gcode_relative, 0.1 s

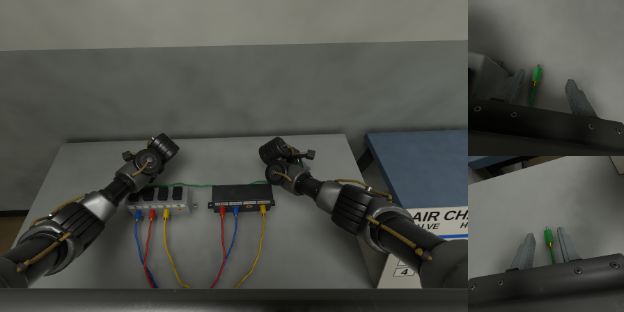R 553 -273 57, 3 -71 -71, -100 -4 0, 37. L 543 344 57, -2 61 -79, 100 3 0, 68. Base. Head 0 55. Camera 123 0 787, 57 0 -82, 0 -100 0

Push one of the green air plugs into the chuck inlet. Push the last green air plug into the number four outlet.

T1 G91 G1 X0.0 Y-2.1 Z-5.4 A0.0 B0.0 C0.0 S40.5
T2 G91 G1 X-0.8 Y2.8 Z-5.3 A0.0 B0.0 C0.5 S65.3
